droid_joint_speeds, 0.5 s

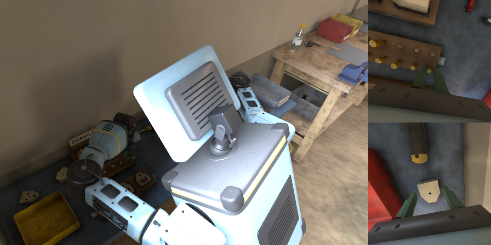R joints 117 52 -94 84 90 -86 -47, 571 -360 42, 0 0 -100, 98 -19 0, 64. L joints 122 12 -99 83 -85 82 -121, 528 14 51, 0 0 -100, -19 -98 0, 21. Torso joints 389. Base. Camera -72 498 973, 40 -61 -68, -79 -61 7

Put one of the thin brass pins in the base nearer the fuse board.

[0.00, 0.00, 0.00, 0.00, 0.00, 0.00, 0.00, 0.41, 0.00, 0.00, 0.00, 0.00, 0.00, 0.00, 0.00, 1.00, 0.000, 0.000, 0.000, 0.000]
